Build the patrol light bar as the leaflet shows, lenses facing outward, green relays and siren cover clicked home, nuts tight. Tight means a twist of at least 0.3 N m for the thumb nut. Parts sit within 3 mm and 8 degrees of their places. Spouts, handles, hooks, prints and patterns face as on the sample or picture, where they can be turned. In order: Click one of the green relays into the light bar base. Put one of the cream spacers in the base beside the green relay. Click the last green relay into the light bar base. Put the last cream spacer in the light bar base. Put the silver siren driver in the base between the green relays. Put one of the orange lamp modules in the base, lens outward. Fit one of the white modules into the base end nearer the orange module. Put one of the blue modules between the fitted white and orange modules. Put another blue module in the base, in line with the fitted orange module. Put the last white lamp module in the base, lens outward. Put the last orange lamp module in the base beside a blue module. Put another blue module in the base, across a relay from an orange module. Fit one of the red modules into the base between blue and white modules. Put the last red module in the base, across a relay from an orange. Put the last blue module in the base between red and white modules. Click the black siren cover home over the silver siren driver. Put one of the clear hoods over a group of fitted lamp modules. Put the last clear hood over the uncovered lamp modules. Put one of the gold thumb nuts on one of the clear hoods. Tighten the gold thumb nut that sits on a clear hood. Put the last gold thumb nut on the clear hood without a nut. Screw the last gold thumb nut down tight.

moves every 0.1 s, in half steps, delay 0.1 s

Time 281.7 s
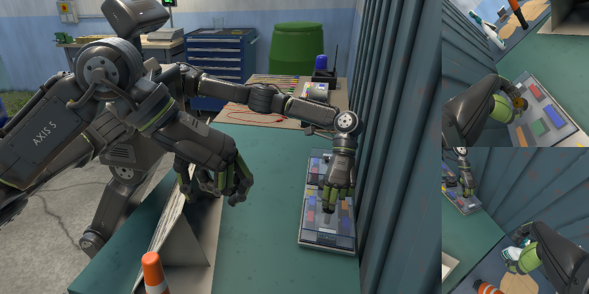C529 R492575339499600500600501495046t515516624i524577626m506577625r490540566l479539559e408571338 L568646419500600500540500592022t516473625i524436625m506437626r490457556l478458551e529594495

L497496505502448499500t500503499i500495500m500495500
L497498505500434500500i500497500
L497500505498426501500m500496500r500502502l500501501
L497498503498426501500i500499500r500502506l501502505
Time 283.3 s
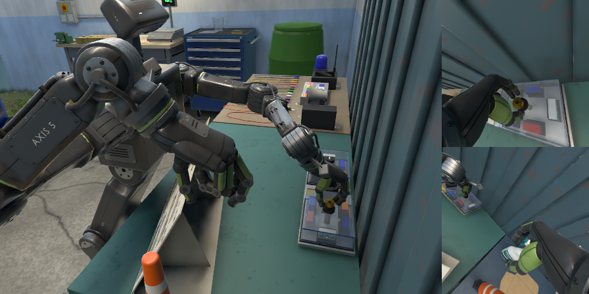C529 R492575339499600500600501495046t515516624i524577626m506577625r490540566l479539559e408571338 L568646419500600499409500459032t515477624i524430625m506429626r490460566l478461559e524591482

L497498503501436502500
L496498506501462502500
hold
hold
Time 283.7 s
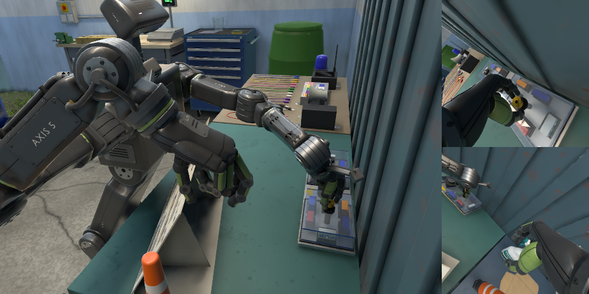C529 R492575339499600500600501495046t515516624i524577626m506577625r490540566l479539559e408571338 L568646419500600500431500428032t515477624i524430625m506429626r490460566l478461559e517591471

hold
L499500504t500496500i500504500m500506499
hold
L497500503500502500500t500496500i500504500m500506499
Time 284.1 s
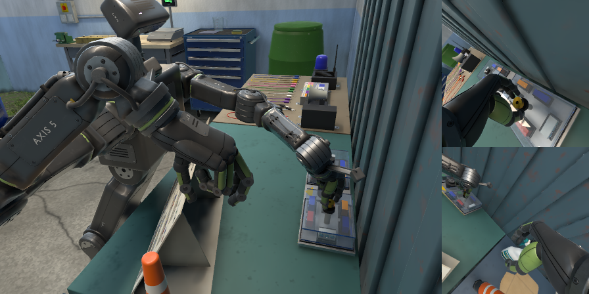C529 R492575340499600500600501495046t515516624i524577626m506577625r490540566l479539559e408571338 L569646419500600500431500428028t515475624i524432625m506432625r490460566l478461559e517591471

L497498505500506500500t500496500i500504500m500503500
L499498504499524498500e523496530
L499498504499544498500t501495499r500500499
L499496504498568501500t501489497i499504499m500505498r500500497l501500498
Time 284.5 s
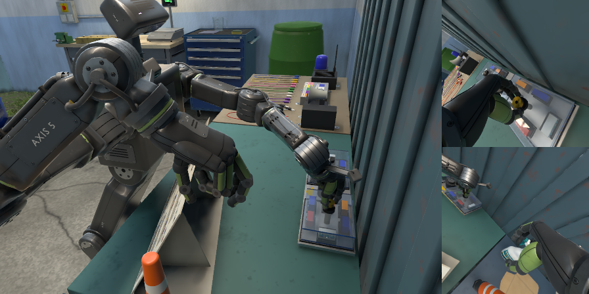C529 R492575339500600500600501495046t515516624i524577626m506577625r490540566l479539559e408571338 L569646419501600500422501438022t515473624i524436625m506436625r490460566l478461559e522590478

L499498504498586501500t501482494i499507497m500508496
L499496504500594500500t500482494r500500497l501499497e540490590
L499496504500598500500t500481494i499509497m500509497r500500497
L501496502498600501500l500500498
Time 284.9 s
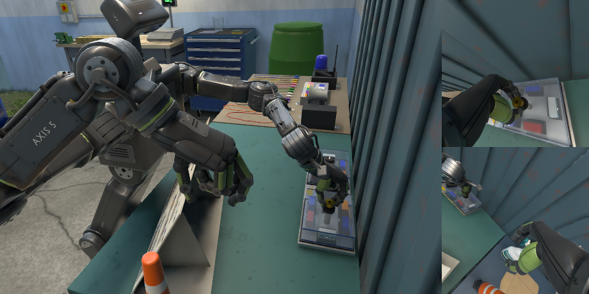C529 R492575340499600500600501495046t515516624i524577626m506577625r490540566l479539559e408571338 L568646419500600501400500498019t516471624i524436625m506437624r490460563l479460556e531589498

L501494502498600501500r500500497l500500498e516500575
L499494503497594499500l500500498
L499496503497588499500t499483495r500500497l500499498e506492544
L499494503497582499500
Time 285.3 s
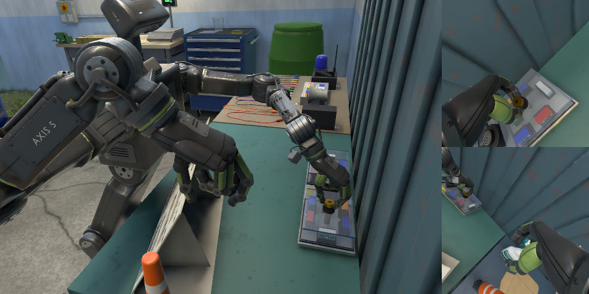C529 R492575339499600500600501495046t515516624i524577626m506577625r490540566l479539559e408571338 L568646420500600501424499565019t516470624i524436625m507437625r490460559l479460554e534588512

L499494503497576499500t499484496r500499498l500499498
L498494501498572501500t499486496i499508498m499508497
L499494503498572501500t499487496r499499499l500499498
L499496503498574501500t499488496i499507498m500507497r499499499
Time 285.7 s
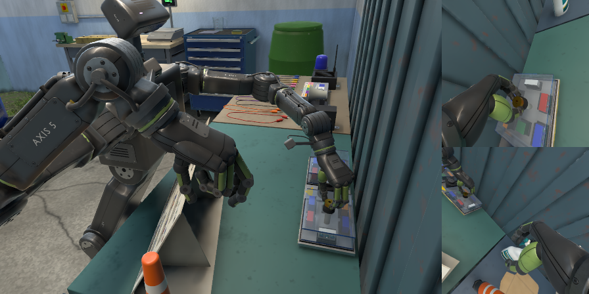C529 R492575339499600500600501495046t515516624i524577626m506577625r490540566l479539559e408571338 L568646420500600501471499596019t516470624i524436625m506437625r491459557l479459552e533592513

L499496503498574501500t499490497i499506498
L499496503499570498500t499491498i499506499m500506498r500499499
L499496503499564498500r500498499
L499496503499550498500t498493498i499504499m500504498
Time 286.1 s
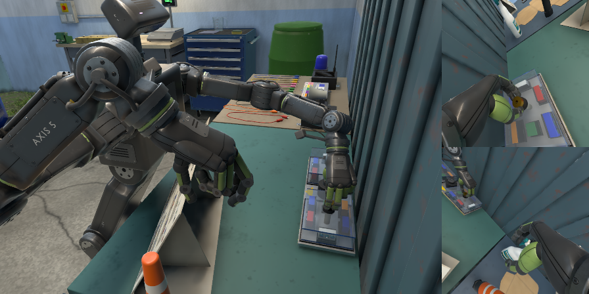C529 R492575339499600500600501495046t515516624i524577626m506577625r490540566l479539559e408571338 L569646419500600500524500597020t515471624i524436625m506437625r490458556l478458551e530595499

L497496503499526498500t498494498
Li499502499
Lm500503499r500501501l500500501
L499496503500500500500t499491498i500504499m500505498
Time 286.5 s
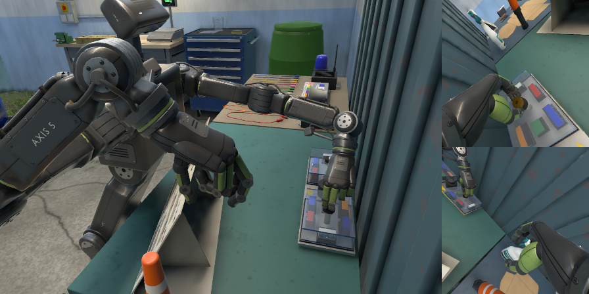C529 R492575339499600500600501495046t515516624i524577626m506577625r490540566l479539559e408571338 L568646419500600500540500591020t515472624i524436625m507437625r490457556l478458551e529594494

Lt499489498i500505499
L497496503i499506499m499506498r500499499
Li499505499l500500499
Lt499491498i499504499
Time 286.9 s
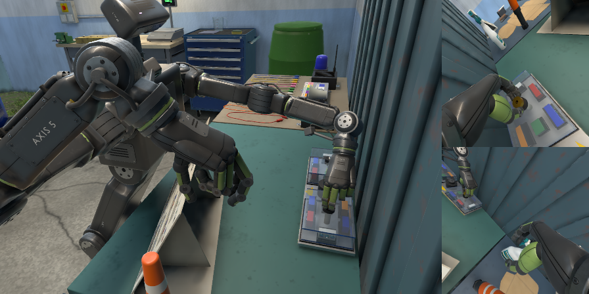C529 R492575339499600500600501495046t515516624i524577626m506577625r490540566l479539559e408571338 L569646419500600500541500591020t515471624i524436625m506437625r490457556l478458552e529594493

Lt500495499i500502499m500503499
L499494503t500499500i500501500m501500500r500501501l500500501
L499494503500490500500t500502500i500498500m501498500
L499494503500470500500t500504500i500496500m500496500e513502546
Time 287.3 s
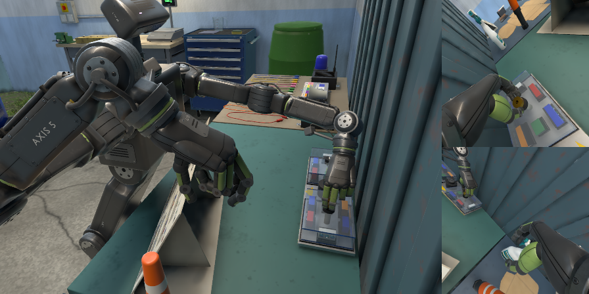C529 R492575339499600500600501495046t515516624i524577626m506577625r490540566l479539559e408571338 L569646419500600500538500593022t515473625i524435626m506436625r490458557l477458551e529594495

L497496505500450500500t500505500i500494500m500493500r500501502l501500501
L496498506500436500500m500495500r500502503l501501503
L495498504498426501500t500501500r500501506l501502505
L496498501498426501500m500499500r500501505
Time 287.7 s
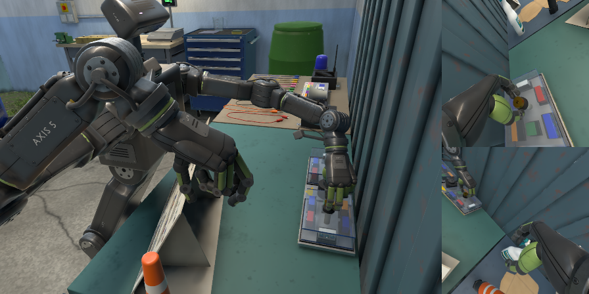C529 R492575340499600500600501495046t515516624i524577626m506577625r490540566l479539559e408571338 L569646420501600500493500600033t515478625i524430626m506430625r490459560l478460554e533593510

L498498501499428503500r500500503l500500503
L498498501501430502500r500500502l500500502e501484510
L499498503500426500500r500500502e499498498
L499498503500420500500r500500502
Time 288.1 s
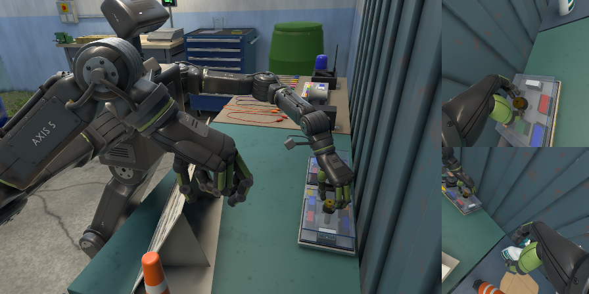C529 R492575339499600500600501495046t515516624i524577626m506577625r490540566l479539559e408571338 L568646419500600501442500582032t515477625i524429626m506429625r490459564l478460558e534590514

L499498503498414501500r500500502l501500501
L501498502500408500500
L501498502501402502500
L498498501501398502500l500501501e480500412
